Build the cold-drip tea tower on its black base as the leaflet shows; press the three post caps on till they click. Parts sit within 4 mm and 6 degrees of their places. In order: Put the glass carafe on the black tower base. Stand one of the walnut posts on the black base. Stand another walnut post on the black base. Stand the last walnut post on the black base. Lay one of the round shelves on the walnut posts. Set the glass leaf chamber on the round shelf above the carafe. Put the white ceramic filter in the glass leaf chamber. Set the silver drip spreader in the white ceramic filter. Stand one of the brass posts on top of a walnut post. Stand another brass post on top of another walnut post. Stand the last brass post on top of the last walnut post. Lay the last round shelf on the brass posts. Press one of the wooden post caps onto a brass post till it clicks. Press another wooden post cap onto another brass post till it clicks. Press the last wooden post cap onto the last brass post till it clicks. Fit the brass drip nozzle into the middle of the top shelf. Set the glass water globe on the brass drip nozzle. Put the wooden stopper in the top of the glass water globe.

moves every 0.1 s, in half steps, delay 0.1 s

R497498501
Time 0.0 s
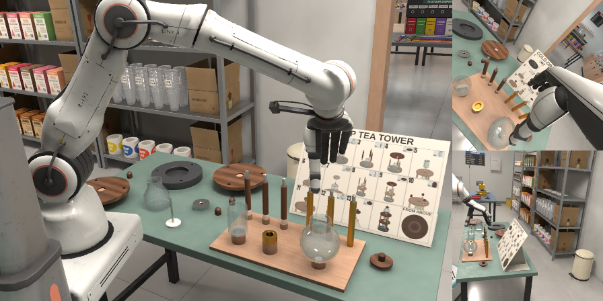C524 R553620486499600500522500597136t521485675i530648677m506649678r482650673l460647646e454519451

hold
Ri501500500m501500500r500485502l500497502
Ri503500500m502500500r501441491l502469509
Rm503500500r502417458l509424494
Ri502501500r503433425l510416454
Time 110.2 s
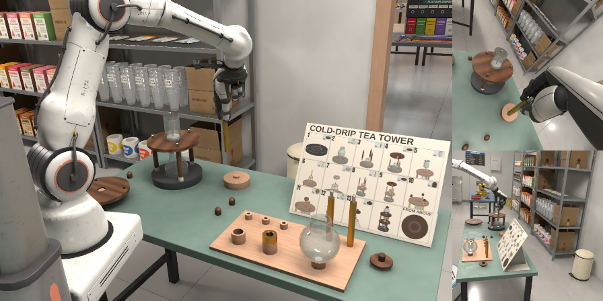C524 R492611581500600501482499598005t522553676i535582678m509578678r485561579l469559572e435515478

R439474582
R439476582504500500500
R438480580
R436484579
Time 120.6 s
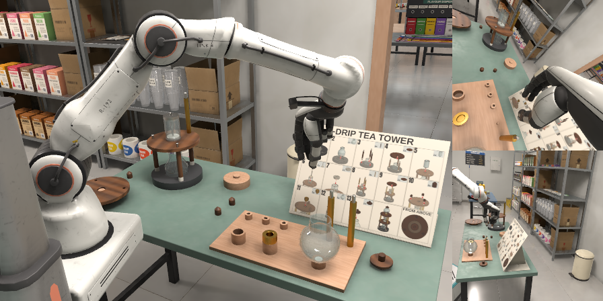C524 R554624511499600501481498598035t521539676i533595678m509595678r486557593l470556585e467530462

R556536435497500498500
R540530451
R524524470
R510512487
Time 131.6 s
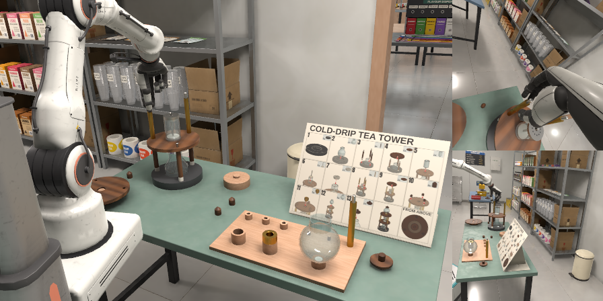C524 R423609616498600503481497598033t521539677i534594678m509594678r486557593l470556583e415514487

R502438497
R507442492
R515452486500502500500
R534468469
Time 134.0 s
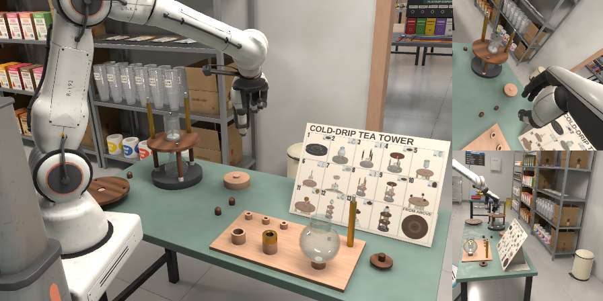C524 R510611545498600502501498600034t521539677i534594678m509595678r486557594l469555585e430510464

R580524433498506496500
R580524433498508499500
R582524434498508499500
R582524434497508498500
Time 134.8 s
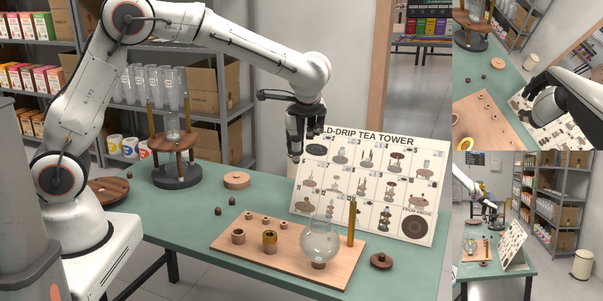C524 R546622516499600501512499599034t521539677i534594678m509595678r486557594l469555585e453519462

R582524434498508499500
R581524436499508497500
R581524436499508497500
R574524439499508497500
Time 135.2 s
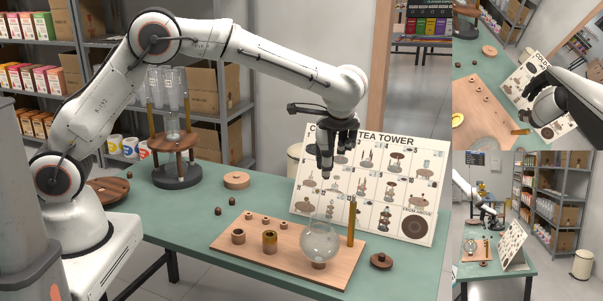C524 R564627502499600501518500598034t521539677i534594678m509595678r486557594l469555585e466528458

R570524443499508497500
R552520458499506497500
R531516474499504497500
R513508489
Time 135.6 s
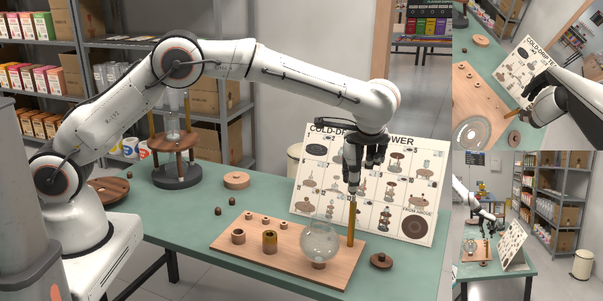C524 R578633491498600501523499597034t521539677i534594678m509595678r486557594l469555585e477539453

R504502498
hold
hold
hold
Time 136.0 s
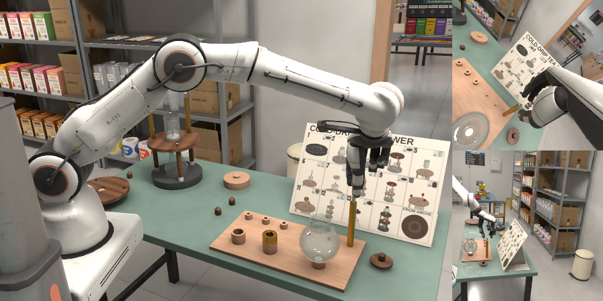C524 R579634490499600501523500597034t521539677i534594678m509595678r486557594l469555585e478541453

hold
R495498501
hold
R496496502
hold
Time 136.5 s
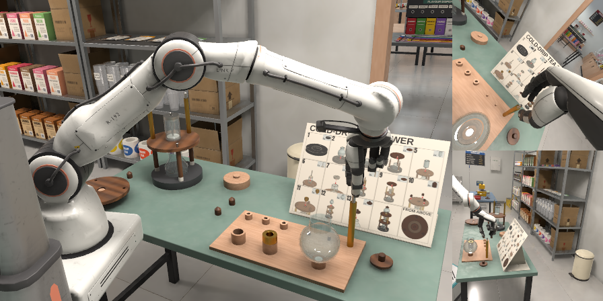C524 R579633490500600500523500597034t521539677i534594678m509595678r486557594l469555585e477540453

R497498501
hold
R498506499t500504500i500495500m500495500
R498520499t500505500i500494500m500494500
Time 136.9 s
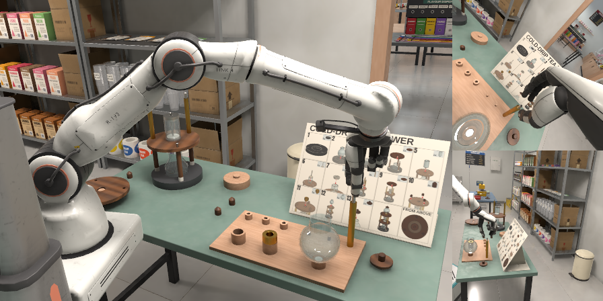C524 R579633490500600500523500597034t521539677i534594678m509595678r486557594l469555585e477540453

R498538499498500499500i500494500m500494500
R498552499t500504500i499494500m500494500
R497556501t500504500i500494500m500494500
R497550501t500504500i500494500m500494500
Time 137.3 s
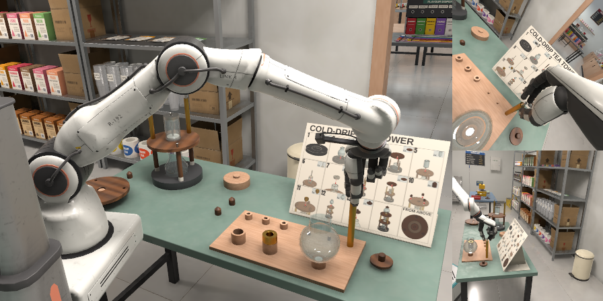C524 R579643490500600500523500597020t522545677i534586678m509586678r486557594l469555585e479542453

R497532501t500504500i500494500m500494500
R498514499t500504500i500494500m500494500
Rt500504500i500494499m500494499
Rt500504499i499497499m500498499
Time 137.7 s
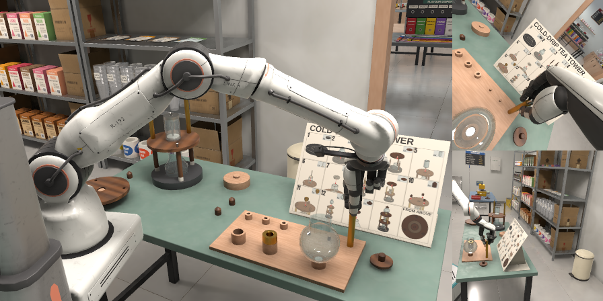C524 R579649490500600500523500597010t522548677i534579679m509579679r486557594l469555585e481545453

Rt501510497i498496498m500497497r500501496l501501497
Rt501516494i498495497m500494496r500500496l501501496
Rt501515495i499493497r500500496
Rt501513496r500500496l501501496
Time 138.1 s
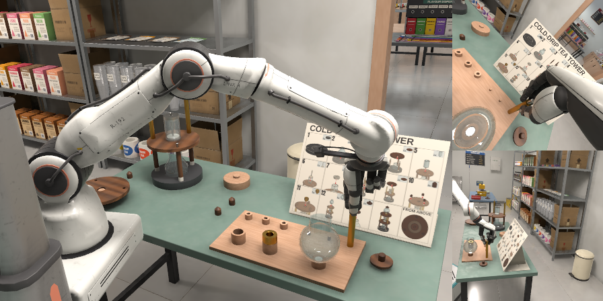C524 R579649490500600500523500597007t522551676i534579678m509579678r486557590l470556581e481545453

Ri498493498m499493497r500500496
R498490499r500501496l501501497
R498470499r500501496l500501497
R497456501
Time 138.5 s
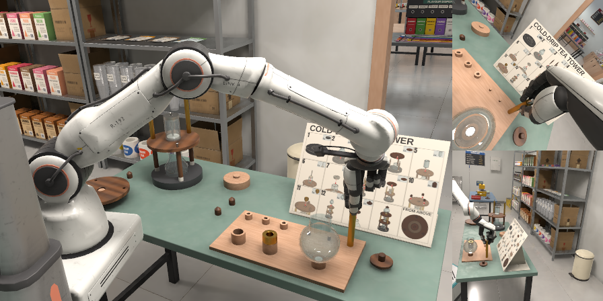C524 R579648490500600500523500597007t522550676i534578678m509579678r486558585l470557577e481545453

R493456505r499501496l500501497
R480464514
R460468530r499501497l500501497
R440468544
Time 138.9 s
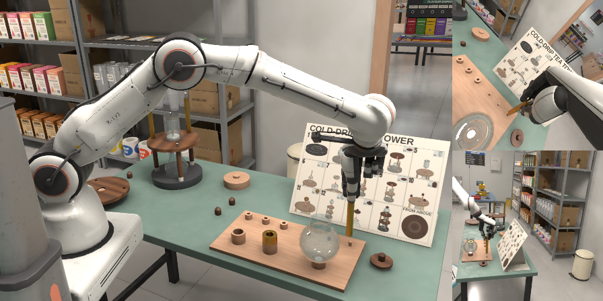C524 R576640492500600500523500597007t522550676i533578678m509579678r486558581l470559574e477540454

R425466558t500513496r500502499
R417466563
R414466566
R412468565501498503500
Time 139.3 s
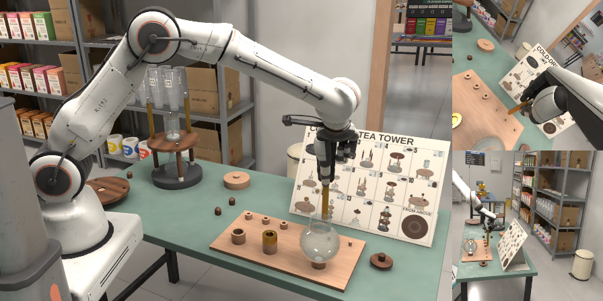C524 R560633505501600499523500597007t522551676i533578678m509579678r486560580l469559572e465528458

R415468564
R414470566502498501500
R414470566
R414470566
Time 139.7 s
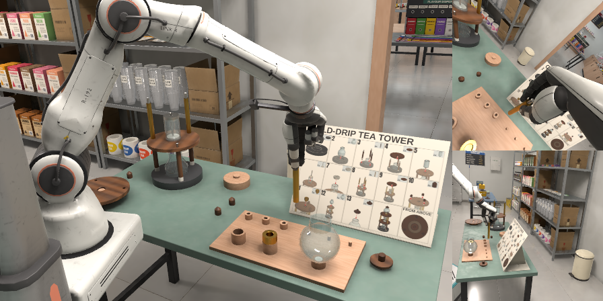C524 R541627519501600500522500597007t522551676i533578678m509579678r486560580l469559572e451518462

R416470565501498503500
R414470566
R414472566502498501500
R414472566502496501500
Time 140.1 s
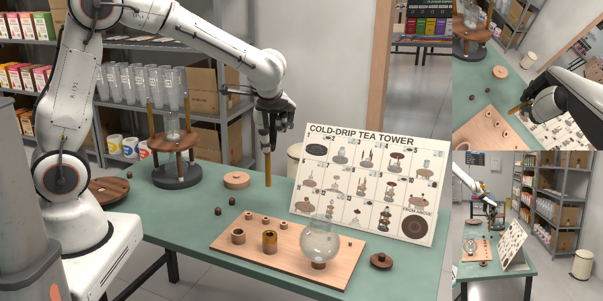C524 R523621533500600500522500598007t522551676i533578678m509579678r486560580l469559572e437512463

R414472566502496501500
R416472565502494501500
R414474568503492502500
R414476568503490502500
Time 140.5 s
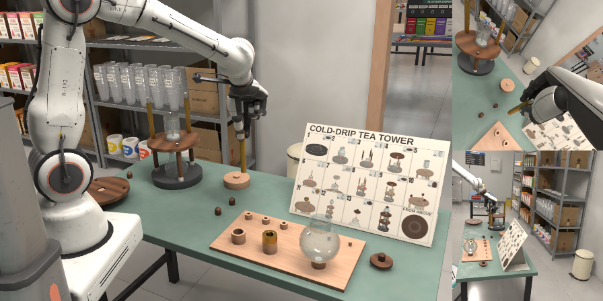C524 R504615548501600500518500598007t522551676i533578678m509579678r486560580l469559572e426509463

R415480567502486501500
R415480567502484501500
R416480569503484502500
R417478568503484502500
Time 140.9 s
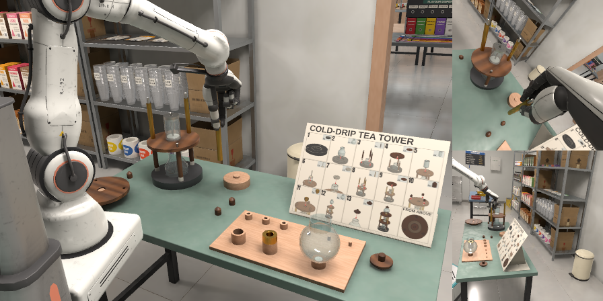C524 R485611563500600501508499600007t522551676i533578678m509579678r486560580l469559572e420508463

R417478568502486501500
R414478568502486501500
R415480567503488502500
R418480566503488502500
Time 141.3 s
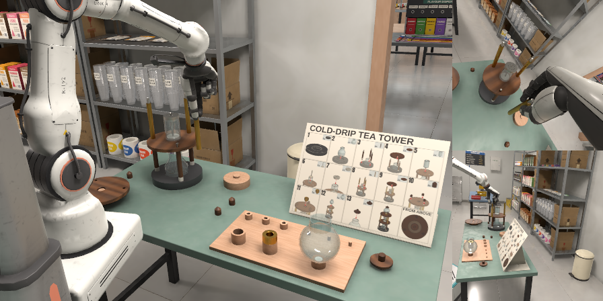C524 R467607578500600501497499600007t522551676i533578678m509579678r486560580l469559572e417508465

R422484563502488501500
R433488556502490501500
R453496538503494502500
R472500521503496502500
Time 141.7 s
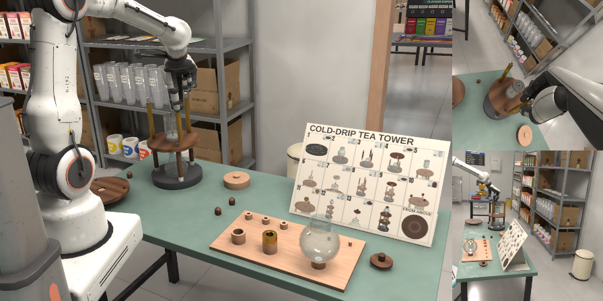C524 R451604591500600501489499599007t522551676i533578678m509579678r486560580l469559572e416508469

R492500507
hold
R501498498
hold
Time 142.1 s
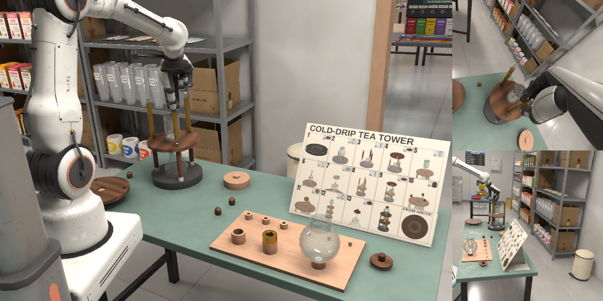C524 R449605593500600502488498599007t522551676i533578678m509579678r486560580l469559572e416509471

hold
hold
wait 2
R503498495
hold
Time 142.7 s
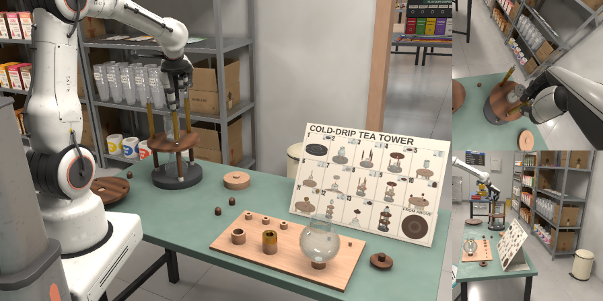C524 R449605593500600503488497599007t522551676i533578678m509579678r486560580l469559572e416509471

hold
hold
R499502497498500499500
R499506495
R498510496
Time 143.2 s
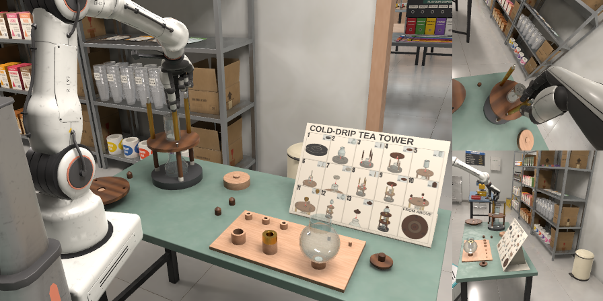C524 R449605593500600502488498599007t522551676i533578678m509579678r486560580l469559572e417509471

R499512497
R501516498
R501518498
R501518498
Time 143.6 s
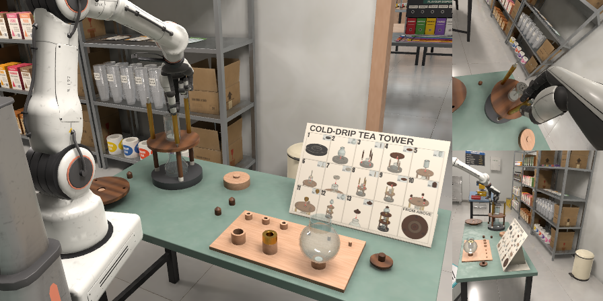C524 R449608592500600502488498599007t522551676i533578678m509579678r486560580l469559572e417509471

R499514497500500500500
R499508497
hold
hold
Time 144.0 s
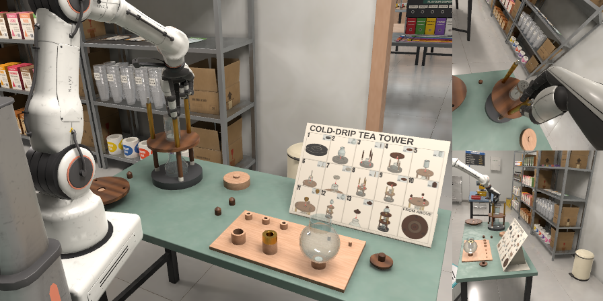C524 R449611592500600502488498599007t522551676i533578678m509579678r486560580l469559572e417509472

Rt500506498i499497499m500497499
Rt501500500i500499500m500499500
Rt500499500i500501500m500501500
Rt500499500i500502500m500502500
Rt500498500i500503500m500503500
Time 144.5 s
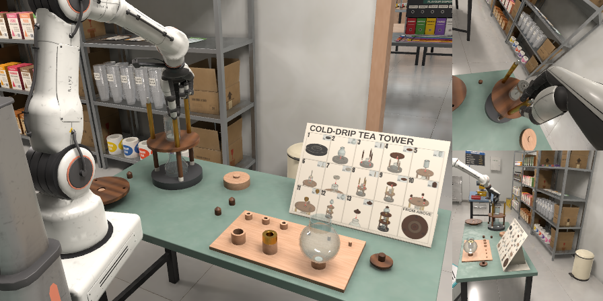C524 R449611592500600502488498599010t522549676i534580678m509580678r486560580l469559572e417509472

Rt500498500i500503500m500503500
Rt500492500i500511500m500510500r500499502l500498504
Rr500497509
Rt500496500i500507500r500498508l501498508
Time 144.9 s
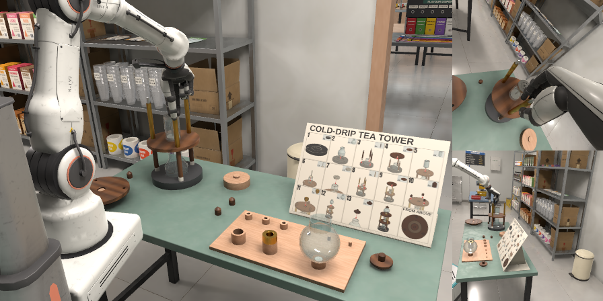C524 R449612592500600501488499599023t522543676i534588678m509588678r486559582l469558574e417509473

Rr500499504l501498506
Rr500500503l500500504
Rr500500503l500500502
Rr500500503l501500503
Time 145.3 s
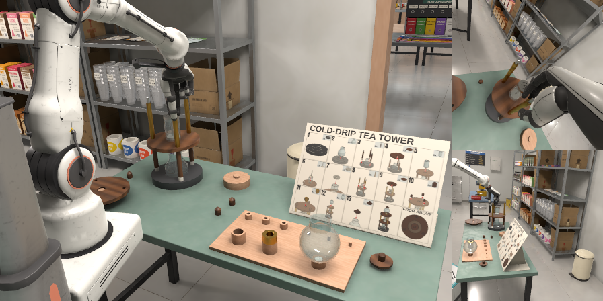C524 R449612592500600501488499599029t522541676i534592678m509592678r486557589l469556581e417509473

Rr500500503l501500502
Rr500500503l501500502
R501488498t499494501i500506500m500506500l500499501
R501470498t499489501i500511500m500512500
R501450498t500484500i500515500m500516500
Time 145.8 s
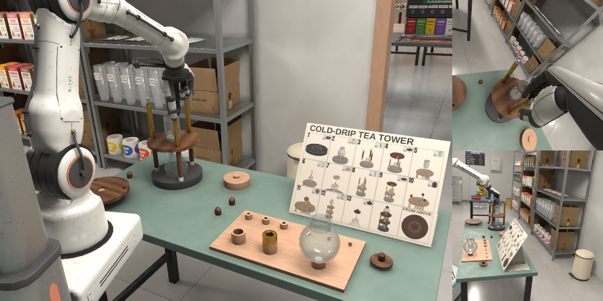C524 R449611592500600501488499599032t522540677i534593678m509593678r486557594l470556584e417509472

R499440497t500483500i500517500m500517500
R497444498t500486500i500513500m500513500
R494454499498498499500t500492500
R479474500499494497500
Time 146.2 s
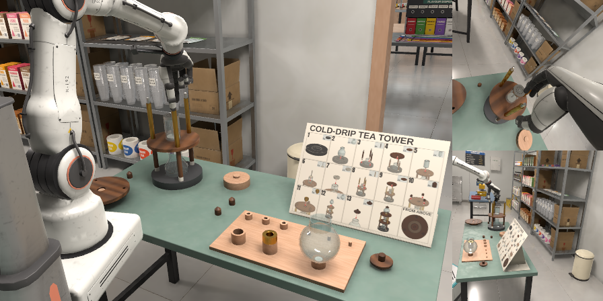C524 R449600592500600502488498599072t521520677i534613678m509614678r486557594l469555585e416508469

R455492502499486495500
R427508502497478494500
R408520503496472491500
R401530500494470490500
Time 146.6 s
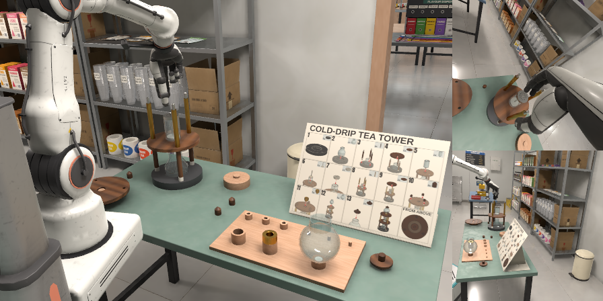C524 R440597593503600500478500598078t521517677i534616678m509616678r486557594l469555585e414508468

R399538499494468490500
R400544498494468490500
R405548493493468492500
R409554489493468492500
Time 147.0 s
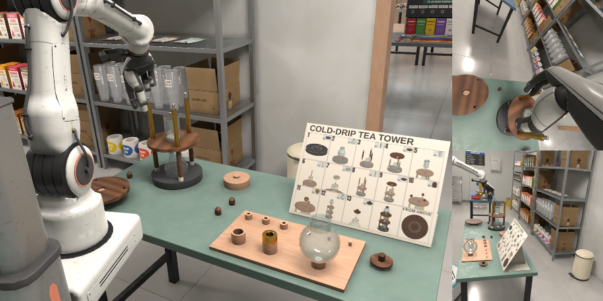C524 R418605593513599498456508590078t521517677i534616678m509616678r486557594l469555585e411508470

R411560486492470491500
R414564485492470491500
R420568482491470492500
R422574478490468494500
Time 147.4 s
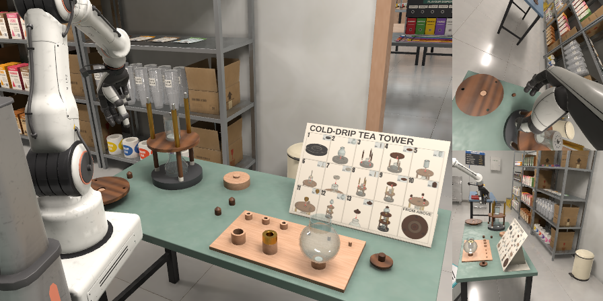C524 R399618590522597495438518576078t521517677i534616678m509616678r486557594l469555585e408509476

R427574479490470494500
R430576478488470493500
R431578479488470493500
R431580479487470495500
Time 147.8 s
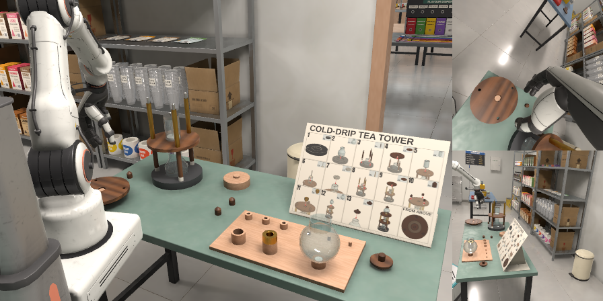C524 R383635586530595493423529558078t521517677i534616678m509616678r486557594l469555585e403513486

R433578480489470496500
R437578482488470497500
R442572485488474497500
R454562487489480498500
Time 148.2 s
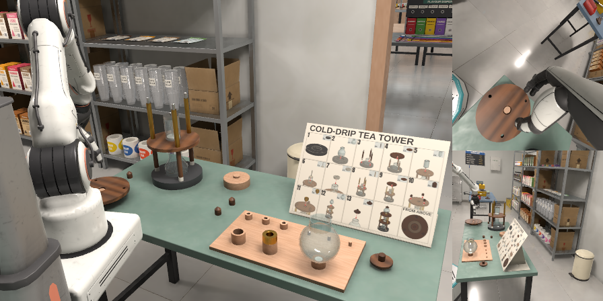C524 R369652582537592491414538535078t521517677i534616678m509616678r486557594l469555585e396520499

R473544491496486500500
R487526495499492502500
R497510498
R501500498
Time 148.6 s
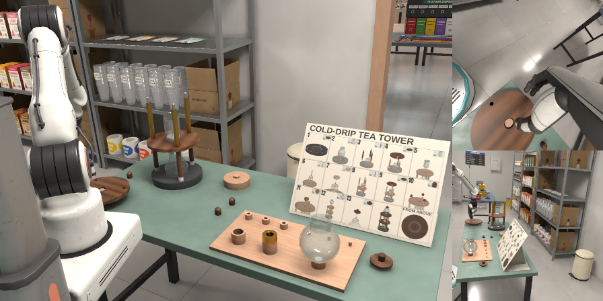C524 R362663580540591491412541522078t521517677i534616678m509616678r486557594l469555585e391527506

hold
hold
hold
R501516498
